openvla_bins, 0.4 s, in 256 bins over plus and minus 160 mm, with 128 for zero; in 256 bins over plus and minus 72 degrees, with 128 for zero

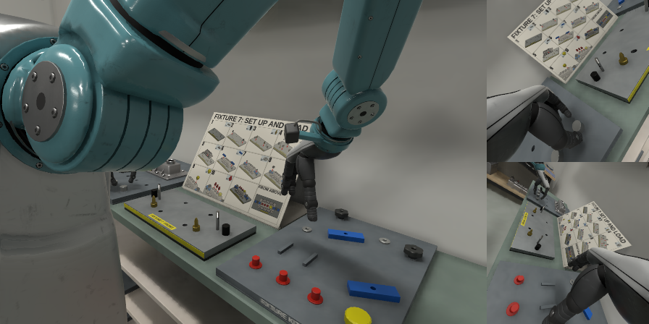R 103 72 524, -4 97 26, -21 -26 94, 96, tips 15 -12 123, 21 106 124, 4 106 125. L -389 58 904, -3 97 25, -84 11 -53, 20, tips 15 -22 125, 15 -71 126, 6 -43 74. Base. Camera 355, 4 -97 -25

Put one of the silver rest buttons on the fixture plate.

128 128 128 128 128 128 255 128 128 128 128 128 128 128 128 128 129 141 131 128 128 128 54 128 128 128 128 128 128 128 128 128 128 128 128
